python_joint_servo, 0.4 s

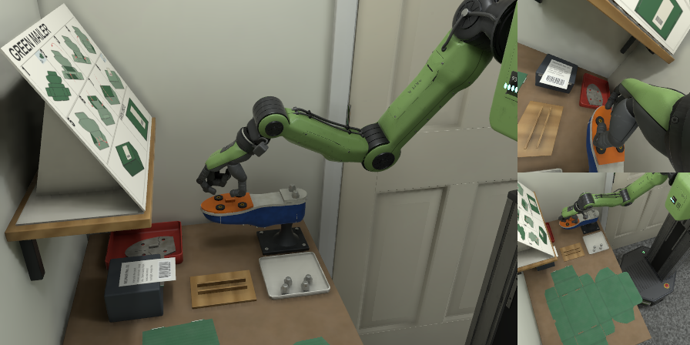R joints 21 19 98 -86 29, 571 -319 960, -1 -1 -100, 86 -52 0, 19, tips 17 23 107, 17 70 108, 6 44 74, -10 40 66. Torso joints 794. Base. Camera 776 566 1494, -28 -84 -46, -95 31 0
arm.servo_j([0.361, 0.328, 1.704, -1.507, 0.510])
arm.gripper.move(0.019)
arm.move_thumb(0.017, 0.023, 0.107)
arm.move_index(0.017, 0.070, 0.108)
arm.move_middle(0.006, 0.044, 0.074)
arm.move_ring(-0.010, 0.040, 0.066)
torso.move(0.794)
base.move(0.000, 0.000, 0.000)

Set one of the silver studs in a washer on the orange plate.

arm.servo_j([0.363, 0.325, 1.714, -1.517, 0.514])
arm.gripper.move(0.021)
arm.move_thumb(0.017, 0.021, 0.111)
arm.move_index(0.016, 0.075, 0.114)
arm.move_ring(-0.010, 0.041, 0.065)
